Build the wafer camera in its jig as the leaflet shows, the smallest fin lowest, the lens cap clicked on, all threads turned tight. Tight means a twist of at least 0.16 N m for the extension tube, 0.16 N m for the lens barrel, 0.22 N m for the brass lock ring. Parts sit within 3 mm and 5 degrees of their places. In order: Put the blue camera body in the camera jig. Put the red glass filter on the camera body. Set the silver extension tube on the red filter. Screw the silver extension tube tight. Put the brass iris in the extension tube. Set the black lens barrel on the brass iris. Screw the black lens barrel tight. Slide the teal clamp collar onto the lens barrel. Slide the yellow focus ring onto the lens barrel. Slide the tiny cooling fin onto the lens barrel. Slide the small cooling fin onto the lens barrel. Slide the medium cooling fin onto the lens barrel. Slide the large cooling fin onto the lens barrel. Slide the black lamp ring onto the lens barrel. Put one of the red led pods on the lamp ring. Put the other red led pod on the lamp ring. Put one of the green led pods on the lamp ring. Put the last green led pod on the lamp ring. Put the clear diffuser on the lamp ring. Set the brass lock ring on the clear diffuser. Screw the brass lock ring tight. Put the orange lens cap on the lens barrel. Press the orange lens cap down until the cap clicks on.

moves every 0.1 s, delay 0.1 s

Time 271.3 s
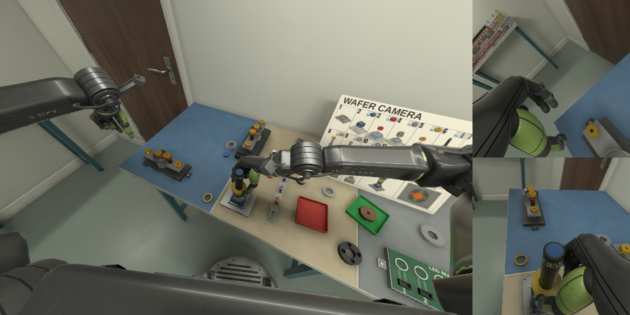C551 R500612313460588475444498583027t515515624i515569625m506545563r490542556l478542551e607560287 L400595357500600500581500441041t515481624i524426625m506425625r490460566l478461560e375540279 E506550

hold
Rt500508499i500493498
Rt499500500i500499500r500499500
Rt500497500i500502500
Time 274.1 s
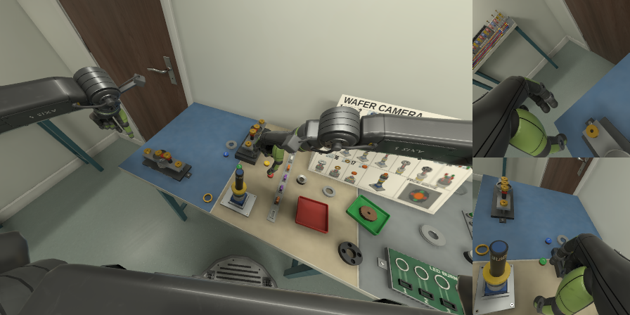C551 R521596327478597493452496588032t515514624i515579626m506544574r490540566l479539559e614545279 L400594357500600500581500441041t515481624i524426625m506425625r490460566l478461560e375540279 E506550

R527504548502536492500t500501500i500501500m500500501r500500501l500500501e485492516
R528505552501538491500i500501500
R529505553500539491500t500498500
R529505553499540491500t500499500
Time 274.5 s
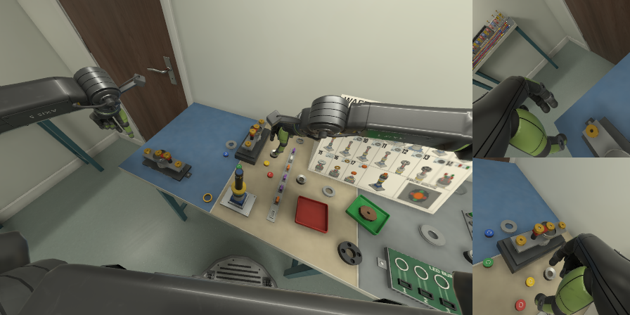C551 R533598346488599502497498600031t515515624i515579625m506544574r490540567l479539560e609542284 L400595357500600500581500441041t515481624i524426625m506425625r490460566l478461560e375540279 E506550

R530505553498540491500
R529504552497538492500r500500499
R527504548497535493500
R524504543496531494500
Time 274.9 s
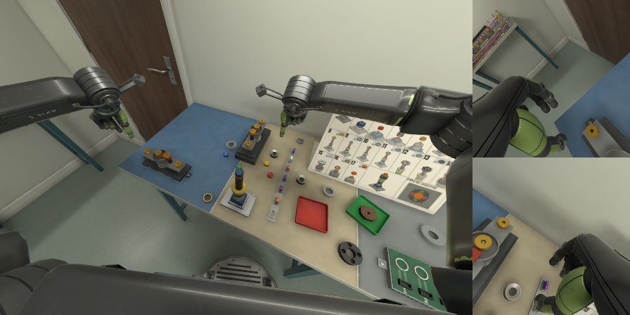C551 R546600369500600500552499585032t515515624i515579625m506544574r490540566l479539560e594542296 L400595356500600500581500441041t515481624i524426625m506425625r490460566l478461560e375540279 E506550

R521513530499522497500
R520528513503510500500
R522537506505502501500
R524538507503499502500
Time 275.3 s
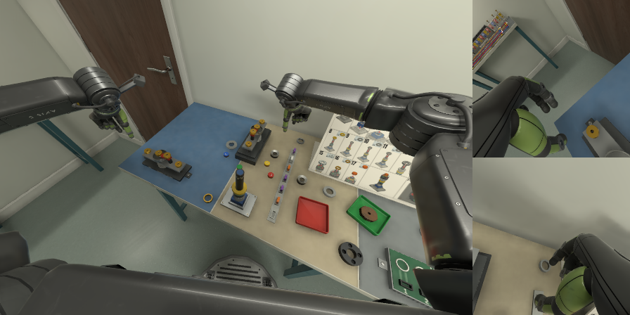C551 R556609380503600499572498569032t515514624i515579625m506544574r490540566l479539560e583546302 L400595356500600500581500441041t515481624i524426625m506425625r490460566l478461560e376540278 E506550

R527532512502499502500
R531526516
R533517515
R533509508
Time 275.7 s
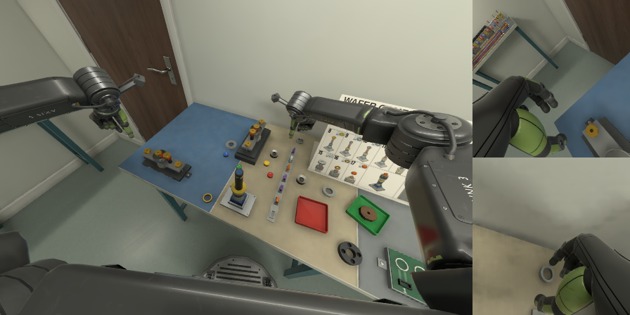C551 R568622386502600501572498570032t515514624i515579625m506544574r490540566l479539560e585555302 L400595356500600500581500441041t515481624i524426625m506425625r490460566l478461560e375540279 E506550

R525503502
R513500499
hold
hold
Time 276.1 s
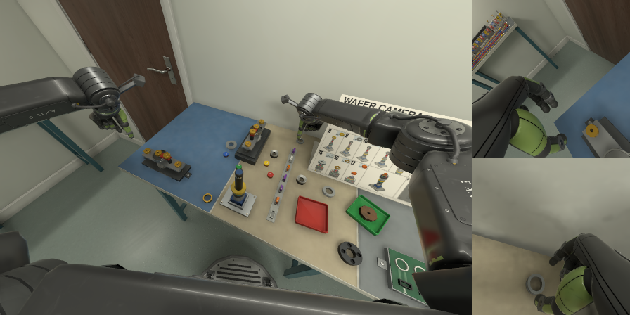C551 R576624387502600502572498570032t515514624i515579625m506544574r490540566l479539560e588557301 L400595356500600500581500441041t515481624i524426625m506425625r490460566l478461560e375540279 E506550

hold
hold
R502508498
R504517496
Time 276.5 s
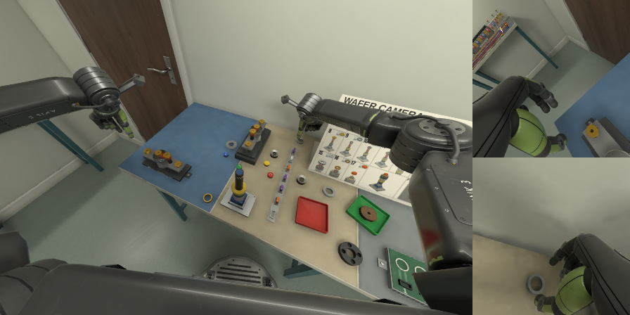C551 R576624387502600502572498570032t515514624i515579625m506544574r490540566l479539560e588557300 L400595356500600500581500441041t515481624i524426625m506425625r490460566l478461560e375540279 E506550

R503520496
R502517498
R500513499
R500509499
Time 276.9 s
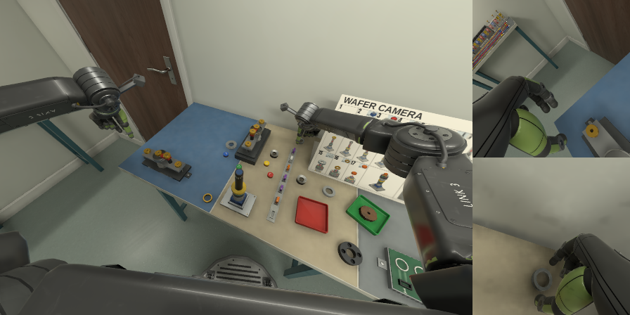C551 R577633387502600502572498570032t515514624i515579625m506544574r490540566l479539560e587561301 L400595356500600500581500441041t515481624i524426625m506425625r490460566l478461560e375540279 E506550

R501506499
R501504499
hold
R501502498
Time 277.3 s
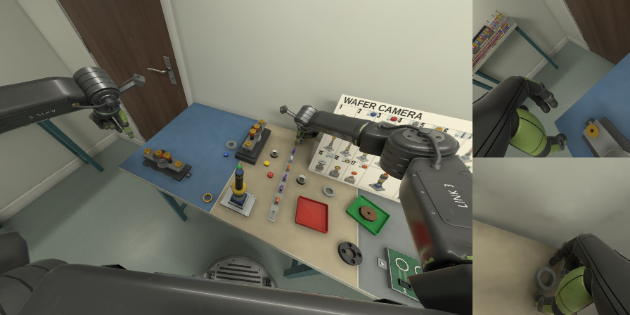C551 R577635387502600502572498570033t515514624i515579625m506544574r490540566l479539560e587562301 L400595356500600500581500441041t515481624i524426625m506425625r490460566l478461560e375540279 E506550

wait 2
R501501498t500505500i500495500
R501500498
R501499499i500495500
Rt500505500i500495500
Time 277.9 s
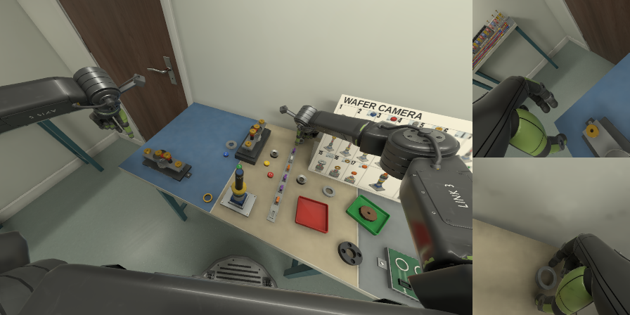C551 R577634387501600502572498570028t515517624i515575625m506544574r490540566l479539560e587562301 L400595356500600500581500441041t515481624i524426625m506425625r490460566l478461560e375540279 E506550

Rt500504500i500495500
Rt500504500i499495500
Rt500499500i499495500
Ri500495500
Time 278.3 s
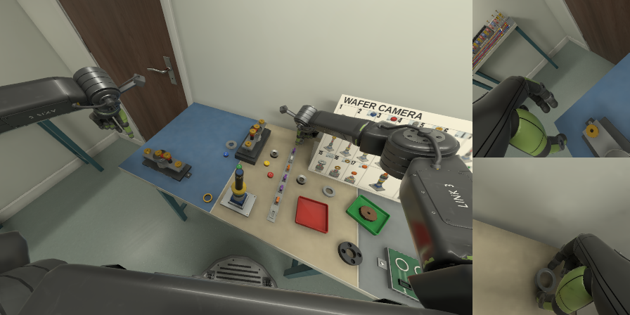C551 R577634387502600502572498570023t515519624i515569626m506544574r490540566l479539560e587562301 L400595356500600500581500441041t515481624i524426625m506425625r490460566l478461560e375540279 E506550

Ri500494500
Ri501494500
Rt500503500i500497499
Rt501510499i501494498m500500498r500500499l500500498
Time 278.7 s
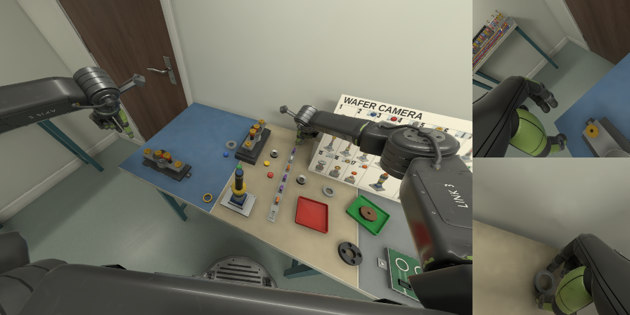C551 R577634387502600502572498570022t515517624i515565626m506544574r490540566l479539560e587562301 L400595356500600500581500441041t515481624i524426625m506425625r490460566l478461560e375540279 E506550

R500498498t501516497i501489496m500500497r500500497l501500497
R499491497500498500500t502517497i502488496m500500497
R497482494500494500500t501516497i502486496m500500497r500500497l501501497
R487473484500482500500m500500497r500500497
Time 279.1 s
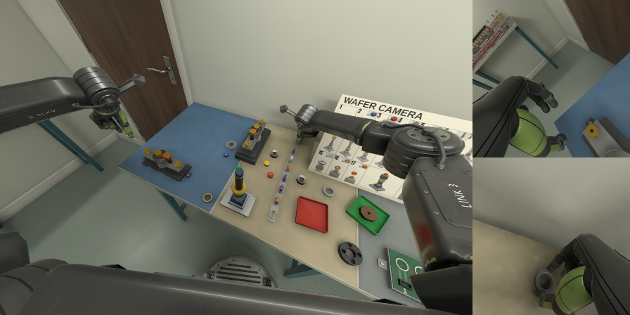C551 R576631386502600502569498573019t515520624i515565625m506544571r490540563l479539557e589560300 L400595356500600500581500441041t515481624i524426625m506425625r490460566l478461560e375540278 E506550

R476469472500470500500m500500497l501500498
R469469464500464501500m500500497r500500497l500500498
R466470462500461501500
R465471462500460501500m500500497r500501497l500500498
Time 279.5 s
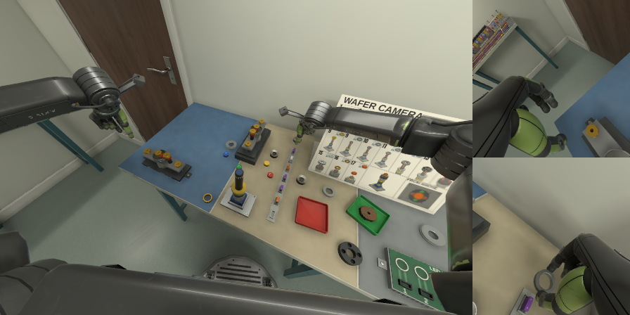C551 R565620375501600502532498595019t515520624i515565625m507544568r490540560l479540554e601553293 L400595356500600500581500441041t515481624i524426625m506425625r490460566l478461560e375540279 E506550

R465471462500460500500e520483480
R464470461500459500500m500500497r500501498l500501498e516483482
R464471461499460501500e511485486
R464471461499465501500
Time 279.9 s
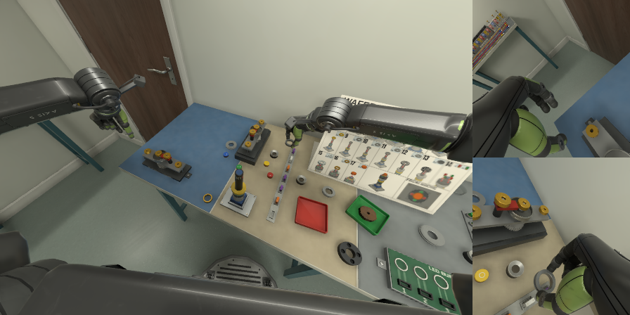C551 R547607356500600502466498594019t515520624i515565625m507544564r490541557l479541552e611544282 L400595356500600500581500441041t515481624i524426625m506425625r490460566l478461560e375540279 E506550

R465470462500473501500m500501498r499501499l500501499
R464470462500485501500
R464471461
R464471461499499500500r500502499
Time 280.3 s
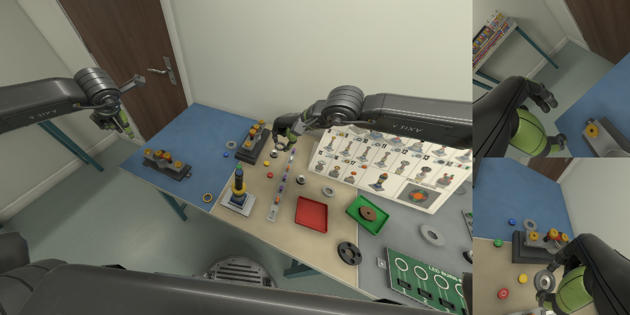C551 R531594340499600503444497583020t515520624i515565625m507545562r490542556l478542551e611538281 L400595356500600500581500441041t515481624i524426625m506425625r490460566l478461560e375540279 E506550

R465471462e486477507
R465471462e482474508
R465473462e479474509
R465479461e475476511
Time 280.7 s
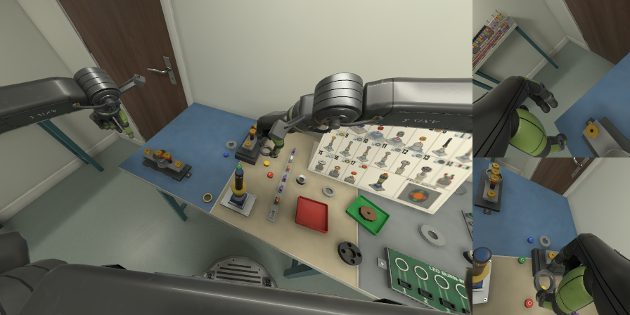C551 R517583326499600502444498583020t515520624i515565625m507545562r490543556l478542551e606530283 L400595357500600500581500441041t515481624i524426625m506425625r490460566l478461560e375540279 E506550

R467488463
R479506476
R492520490
R500517497
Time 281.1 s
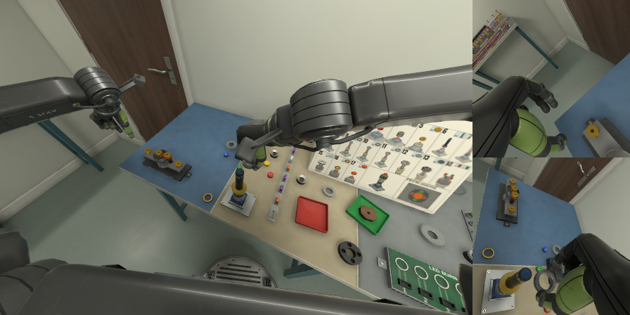C551 R506582314499600502444498583020t515520624i515565625m507545562r490543556l478542551e597523288 L400595357500600500581500441041t515481624i524426625m506425625r490460566l478461560e376540279 E506550

R502506499
hold
hold
R495501502497500504500
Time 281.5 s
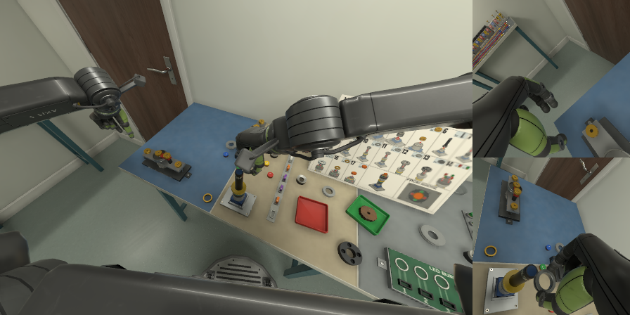C551 R505585314498600502444498583020t515520624i515565625m507545562r490543556l478542551e596525289 L400595357500600500581500441041t515481624i524426625m506425625r490460566l478461560e375540279 E506550

R490503505495500508500
R491504502495500508500
R493504497496500506500
R496504494
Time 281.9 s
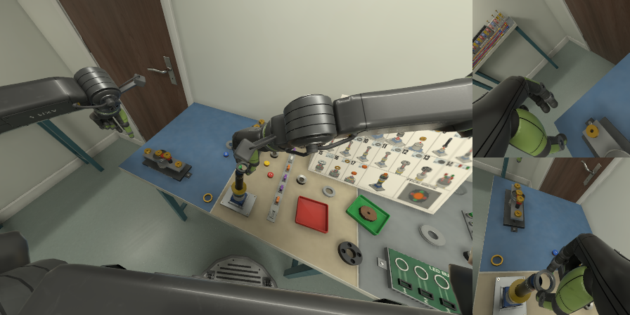C551 R501587315488599494444498583020t515520624i515565625m507545562r490543556l478542551e597530291 L400595357500600500581500441041t515481624i524426625m506425625r490460566l478461560e375540279 E506550

R497503495
R498502496
R499501497501500499500
R499501498503500496500
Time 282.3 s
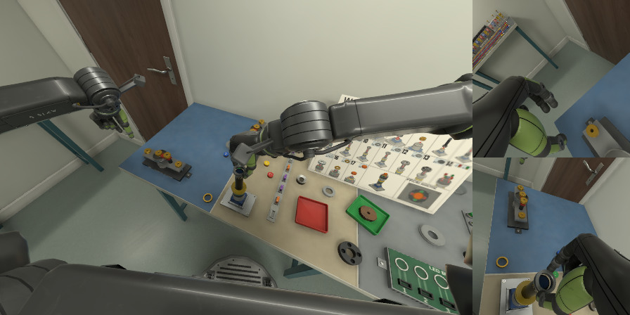C551 R500588314488599494444498583020t515520624i515565625m507545562r490543556l478542551e596531292 L400595357500600500581500441041t515481624i524426625m506425625r490460566l478461560e375540279 E506550

R499502498504500494500
R500501499503500496500
R501500499
R502499499501500500500
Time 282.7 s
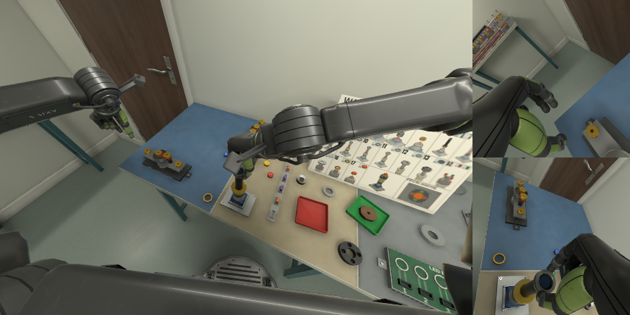C551 R500589313494600498444498583020t515520624i515565625m507545562r490543556l478542551e593529294 L400595357500600500581500441041t515481624i524426625m506425625r490460566l478461560e376540279 E506550

hold
R501499499
hold
R501502499499500501500
R501505499498500503500
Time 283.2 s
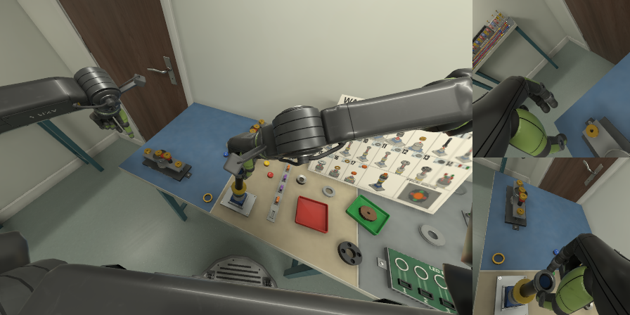C551 R500589313494600499444498583020t515520624i515565625m507545562r490543556l478542551e593529294 L400595357500600500581500441041t515481624i524426625m506425625r490460566l478461560e375540279 E506550

R502508500496500505500
R503510500495500507500
R503512500494500509500e514518496
R502513500493499511500e514521495
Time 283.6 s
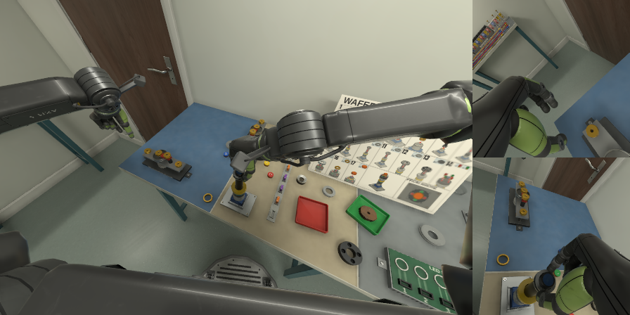C551 R500594314486599492444498583020t515520624i515565625m507545562r490543556l478542551e598536293 L400595357500600500581500441041t515481624i524426625m506425625r490460566l478461560e375540279 E506550

R502514501493500511500e516522494
R503515500493500512500
R503516500492500512500
R503516501493500511500
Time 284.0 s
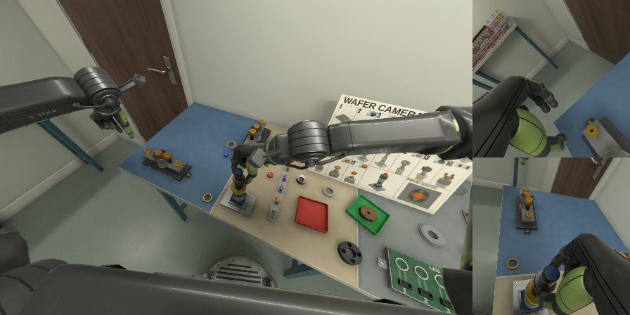C551 R500599314471594483444498583020t515520624i515565625m507545562r490543556l478542551e603543290 L400595357500600500581500441041t515481624i524426625m506425625r490460566l478461560e375540279 E506550

R502516500495500508500
R501515499497500505500
R500511499
R500507499
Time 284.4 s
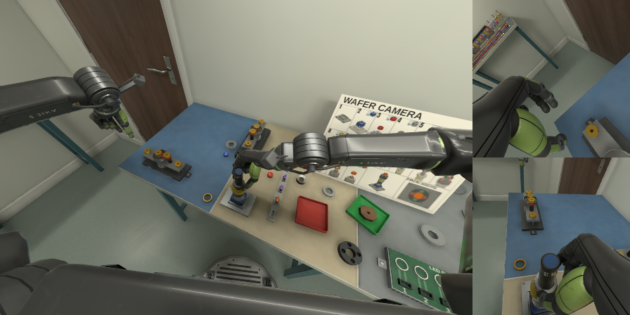C551 R500606314460588475444498583020t515520624i515564625m507545562r490543556l478542551e606551288 L400594357500600500581500441041t515481624i524426625m506425625r490460566l478461560e375540279 E506550

R500504499
R501503499
hold
hold
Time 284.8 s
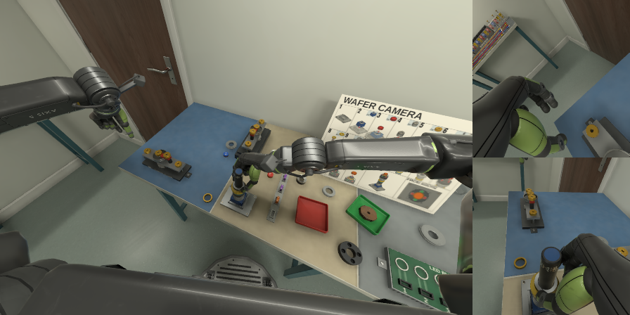C551 R500609314460588475444498583020t515520624i515564625m507545562r490543556l478542551e606553288 L400595357500600500581500441041t515481624i524426625m506425625r490460566l478461560e375540279 E506550

hold
Rt500508499i501493499
Rt500501500i500499500
Rt500498500i500502500
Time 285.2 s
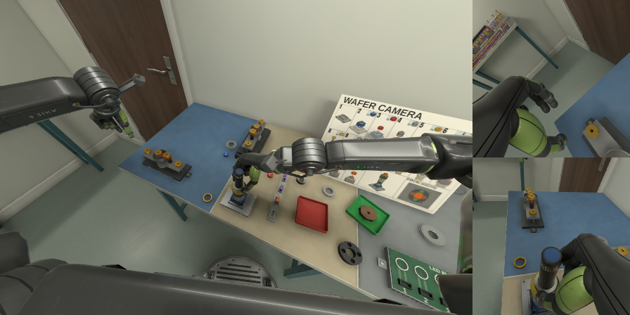C551 R500609314460588475444498583021t515520624i515565626m507545562r490543556l478542551e606553288 L400595357500600500581500441041t515481624i524426625m506425625r490460566l478461560e375540279 E506550

Rt500496500i500504500
Rt500492500i500513500m500500502r500499502l500499501
Rm500499506r500496504l501497503
Rt500498500i500507500r500499505l501498505
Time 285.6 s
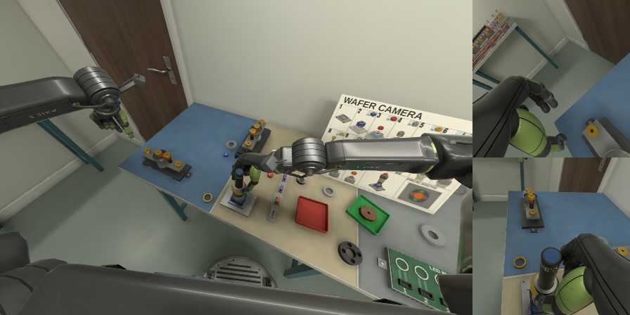C551 R500609314460588475444498583031t515513624i515574626m507545563r490543557l478541551e606553288 L400595357500600500581500441041t515481624i524426625m506425625r490460566l478461560e375540279 E506550

Rt500503500m500500506r500499503
Rt500504500m500500506r500501504l500500502
Rt500503500m499500505r500500503l500500502
Rr500501503
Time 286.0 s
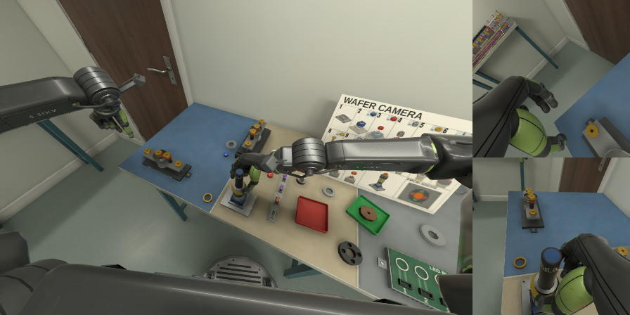C551 R500609314460588475444498583031t515515624i515578626m506544573r490541563l478539556e606553288 L400595357500600500581500441041t515481624i524426625m506425625r490460566l478461560e375540279 E506550

Rm500500502r500500502l501500502
R502498500r500500502
R506494502l500500502
R511489506501500498500r500499501
R516485510503500495500l500500501
